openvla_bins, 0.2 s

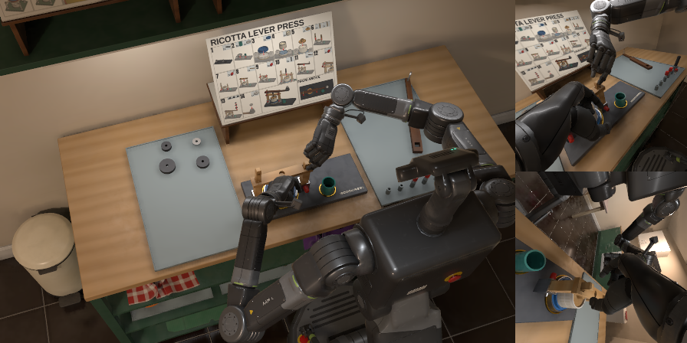R 158 -38 1791, -60 54 59, 7 77 -64, 29, tips 15 17 125, 15 77 126, 6 43 74, -10 40 66, -22 40 59. L 122 77 1730, 49 37 79, -11 92 -37, 19, tips 15 -23 124, 15 -70 126, 6 -43 74, -10 -40 66, -22 -39 59. Base. Camera 1708, 1 -51 -86

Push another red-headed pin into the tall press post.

153 122 135 116 146 145 76 128 128 128 128 128 128 128 128 128 128 128 128 128 128 128 164 119 138 125 131 119 50 128 128 128 128 128 128 128 128 128 128 128 128 128 128 128 128 128 128
